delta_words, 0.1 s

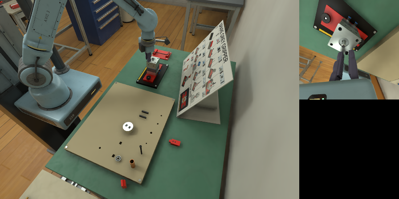R -13 505 688, 0 100 1, 41 1 -91, 13. Base. Camera 602, -1 77 64, 100 2 0

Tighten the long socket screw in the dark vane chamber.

R right 2 away 1 ccw 20 B500500500
